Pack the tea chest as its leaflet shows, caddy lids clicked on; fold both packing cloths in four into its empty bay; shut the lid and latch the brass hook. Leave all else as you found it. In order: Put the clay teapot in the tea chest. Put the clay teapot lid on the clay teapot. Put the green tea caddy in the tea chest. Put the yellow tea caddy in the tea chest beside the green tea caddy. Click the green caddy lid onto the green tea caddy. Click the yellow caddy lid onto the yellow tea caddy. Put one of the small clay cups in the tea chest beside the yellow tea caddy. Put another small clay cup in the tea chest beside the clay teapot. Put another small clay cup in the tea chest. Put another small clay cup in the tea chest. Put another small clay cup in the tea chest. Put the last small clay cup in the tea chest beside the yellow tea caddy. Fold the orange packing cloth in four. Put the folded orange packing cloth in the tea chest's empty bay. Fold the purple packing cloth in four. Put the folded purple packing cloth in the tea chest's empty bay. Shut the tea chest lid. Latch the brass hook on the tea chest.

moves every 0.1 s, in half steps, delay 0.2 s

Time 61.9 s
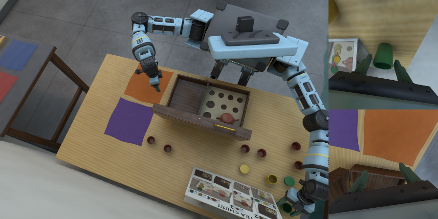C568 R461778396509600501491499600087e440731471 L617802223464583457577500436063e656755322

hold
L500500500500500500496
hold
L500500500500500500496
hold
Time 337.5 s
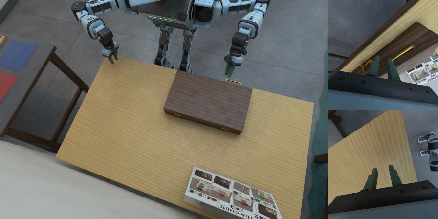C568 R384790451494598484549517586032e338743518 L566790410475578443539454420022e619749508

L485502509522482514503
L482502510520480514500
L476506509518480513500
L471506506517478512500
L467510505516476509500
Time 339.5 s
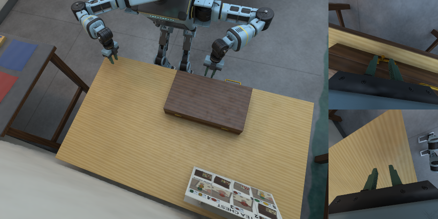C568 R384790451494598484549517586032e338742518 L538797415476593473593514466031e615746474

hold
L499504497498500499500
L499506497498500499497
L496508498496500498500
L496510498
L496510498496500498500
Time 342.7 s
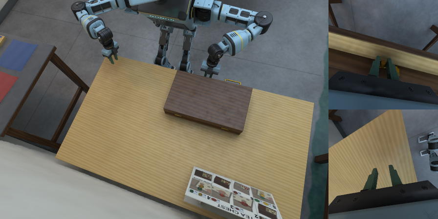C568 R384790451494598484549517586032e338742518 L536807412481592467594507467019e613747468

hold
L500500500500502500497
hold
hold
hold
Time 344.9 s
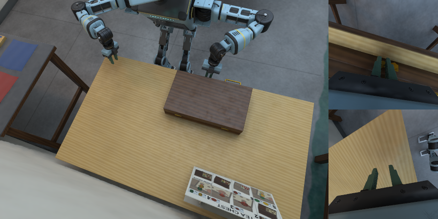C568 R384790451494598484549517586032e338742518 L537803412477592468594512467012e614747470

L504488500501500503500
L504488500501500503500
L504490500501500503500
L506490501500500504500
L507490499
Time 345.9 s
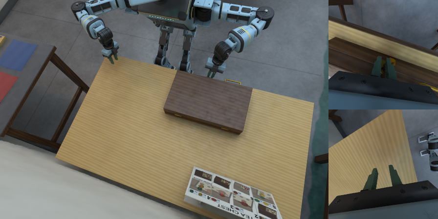C568 R384790451494598484549517586032e338742518 L540798411470591471592519467012e616746475

L510496498501500503500
L510498498
L510498498501500503500
L509500500
L509500500
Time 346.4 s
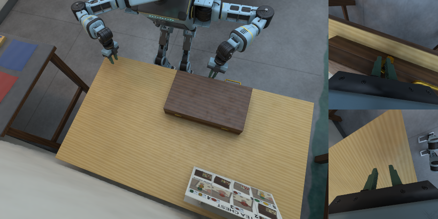C568 R384790451494598484549517585032e338742518 L541796410468590471592522467012e616747477

L509500500500500500500
L507502499502500501500
L507502499
L507502499500500500500
L507502499
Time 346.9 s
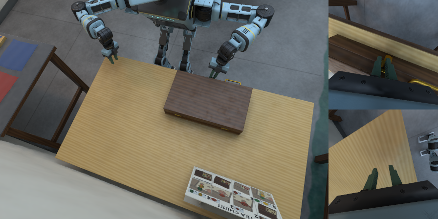C568 R384790451494598484549517585032e338742518 L543796410466590472591524467012e617747479

L507502499
L507502499
L510502498
hold
L502500501500500500500
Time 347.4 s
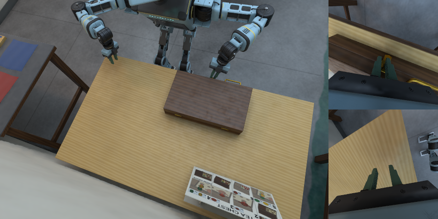C568 R384790451494598484549517585032e338742518 L544796409465590472591525467012e617747480

L502502501
hold
hold
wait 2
L502502501501500498512
hold
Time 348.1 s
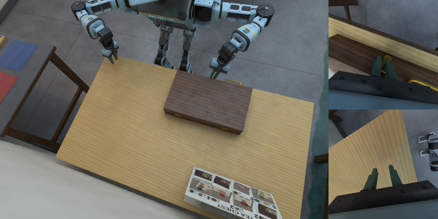C568 R384790451494598484549517586032e338742518 L544796409465589472591525467012e617747480

L502502501
hold
hold
L500498500
R501498503500500500506 L501496503
R501496503 L504492506
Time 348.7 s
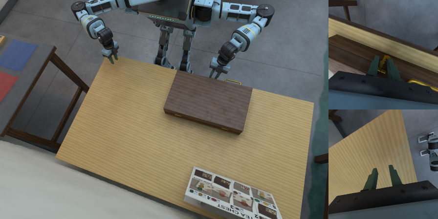C568 R384790451494598484549517586032e338742518 L544796410466590472591525467024e617747480

R500496504500500500515 L506490507500500500503
R502494505 L507488510
R503492508500500500511 L508484510500500500503
R503492508 L512482512
R503492508500500500511 L517480512500500500516
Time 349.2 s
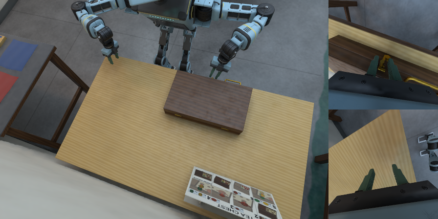C568 R384789452494598484549517586049e338742518 L545794411466590472591525467027e617747482

R503490508 L521478512
R504490511500500500511 L524476511501500498518
R504490511 L528474511
R502490510500500500511 L531472510500500500518
R503490508 L532472512
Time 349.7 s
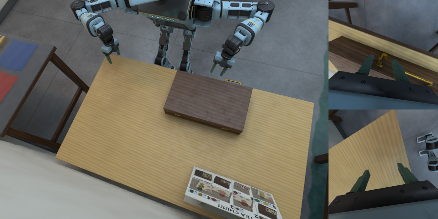C568 R385786454494598484549517586079e337741519 L549789414466590472591525467053e619747488

R503490508500500500511 L530472511500500500518
R503492508 L530472511e503508523
R503492508500500500505 L530472511500500500517e501512518
R504494506 L528476511e501508518
R502496505 L524480509
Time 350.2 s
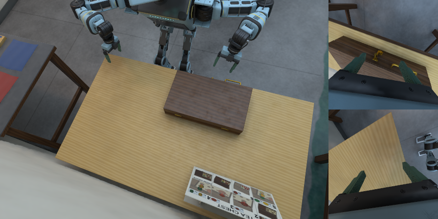C568 R386784456494598483549518585105e337740521 L557781417466590472591524467094e619747495

R500498504 L517484506
L512490503
R500498500
hold
hold
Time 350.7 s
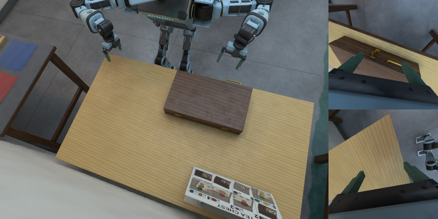C568 R387782458494598483549518585110e337739521 L564775419466590472591525467109e619749499

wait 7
L500498500
hold
hold
hold
hold
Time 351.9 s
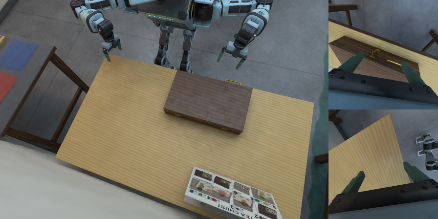C568 R387782458494598483549518585110e337739521 L564774419466590472591524467109e619749499

hold
hold
hold
hold
hold
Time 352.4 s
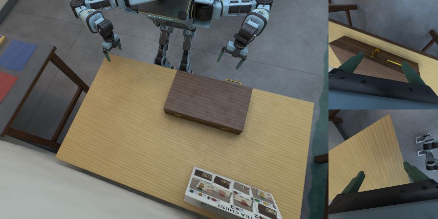C568 R387782458494598483549518585110e337739521 L564774419466590472591524467109e619749499

done
